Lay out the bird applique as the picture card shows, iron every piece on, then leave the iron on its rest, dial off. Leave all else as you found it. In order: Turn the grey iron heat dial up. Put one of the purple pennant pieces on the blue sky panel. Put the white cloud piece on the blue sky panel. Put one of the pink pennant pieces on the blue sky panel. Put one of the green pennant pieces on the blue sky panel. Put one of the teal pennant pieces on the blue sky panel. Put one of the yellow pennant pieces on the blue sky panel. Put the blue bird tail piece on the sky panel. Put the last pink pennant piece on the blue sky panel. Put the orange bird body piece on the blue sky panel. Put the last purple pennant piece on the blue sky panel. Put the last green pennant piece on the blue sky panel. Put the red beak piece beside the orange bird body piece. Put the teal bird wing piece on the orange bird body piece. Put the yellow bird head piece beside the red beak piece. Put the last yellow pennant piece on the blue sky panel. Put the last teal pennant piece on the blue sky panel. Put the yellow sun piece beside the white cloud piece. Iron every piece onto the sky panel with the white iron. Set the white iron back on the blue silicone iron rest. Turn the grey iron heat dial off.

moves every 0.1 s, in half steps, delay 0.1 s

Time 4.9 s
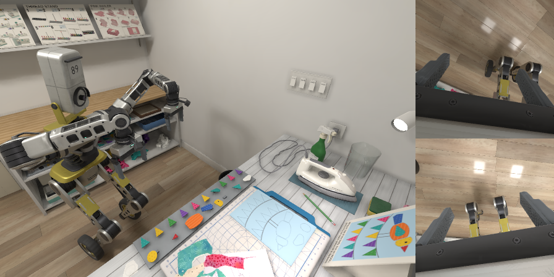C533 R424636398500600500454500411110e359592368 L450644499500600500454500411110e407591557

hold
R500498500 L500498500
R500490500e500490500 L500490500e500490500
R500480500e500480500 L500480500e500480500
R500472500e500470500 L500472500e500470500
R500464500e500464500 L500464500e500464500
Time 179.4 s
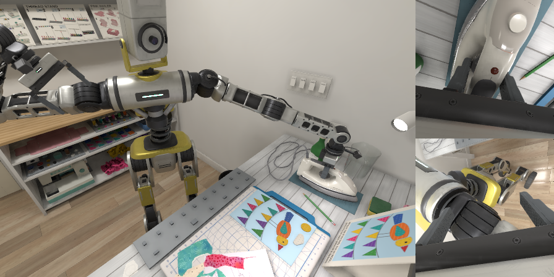C533 R393564401550583524446551433110e318571401 L632671423501600500431501428045e565594440

L500500498500556500500
L500500500500520500510
hold
L500500500
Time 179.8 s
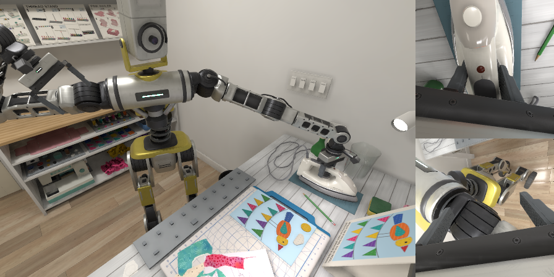C533 R392564401550583524446551433110e318571401 L632671423501600500407501463054e565594440

hold
hold
hold
L500500500500460500500
L500500500500420500500e502498490
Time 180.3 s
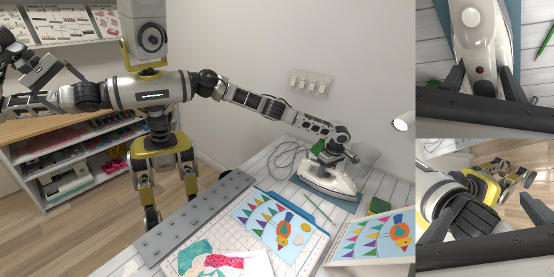C533 R392564401550583524446551433110e318571401 L632671423501600500407501463055e565594440

L500500500500406500500
L500500500500412500500e501498494
L498500500500446500500
L500500500500482500486
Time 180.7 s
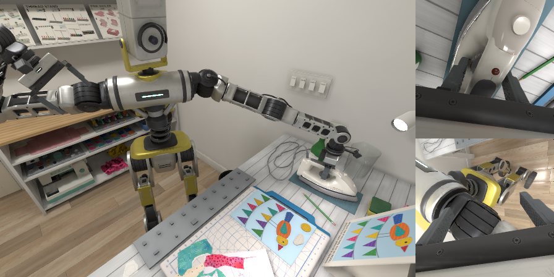C533 R392564401550583524446551433110e318571401 L632671423500600501453501412055e565594439

hold
hold
hold
L498500500500508500500
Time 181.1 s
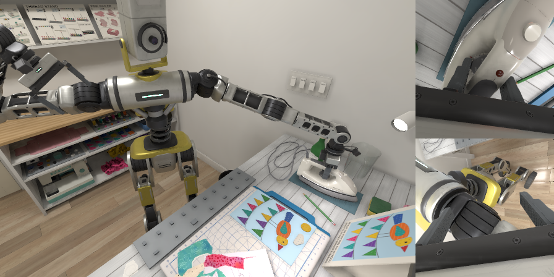C533 R392564401550583524446551433110e318571401 L632671423501600500456501410045e565594439

L498500500500540500494
L500500500500576500500
L500500500500592500500
L498500500500588500500
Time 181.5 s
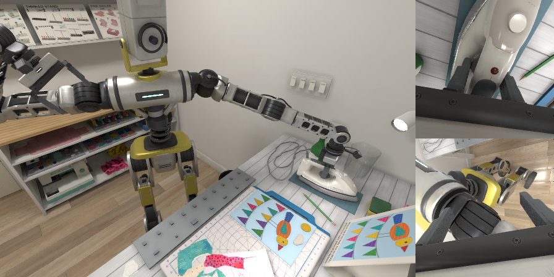C533 R392564401550583524446551433110e318571401 L632671423501600500424501434045e565595441

L498500498500554500500
L498500500500518500510
hold
hold
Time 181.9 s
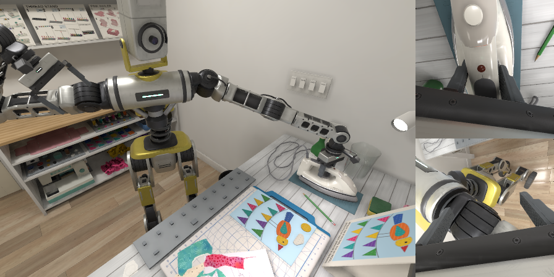C533 R392564401550583524446551433110e318571401 L632671423501600500407500462054e565595443

hold
L502496500500498500510
L502478500500492500500e509490522
L502452500500482500500e512482551
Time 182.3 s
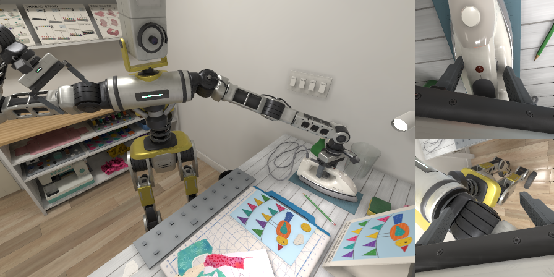C533 R392564401550583524446551433110e318571401 L632670422501600500408500461065e566594444

L500418502502472500500e514470563
L496392501500464502540e514456563
L479386507498462502540e511440581
L460392509500468500516e505420588
